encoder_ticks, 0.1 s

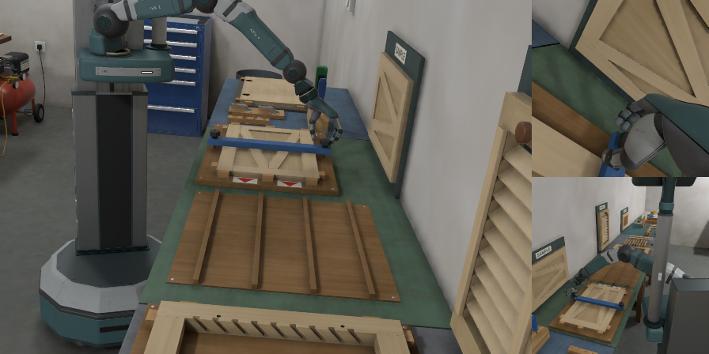R joints -61 65 65 13 -3, 405 649 60, 3 -1 -100, 45 89 1, 44, tips 15 18 124, 24 77 125, 7 77 125. Torso joints 692. Base. Camera 2093 -125 643, -88 31 -37, 30 95 8
1354,2790,2783,2195,2013,44,15,18,124,24,77,125,7,77,125,692,0,0,2048

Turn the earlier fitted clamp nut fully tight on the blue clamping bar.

1356,2793,2779,2187,1945,45,15,17,124,24,77,126,6,77,125,692,0,0,2048
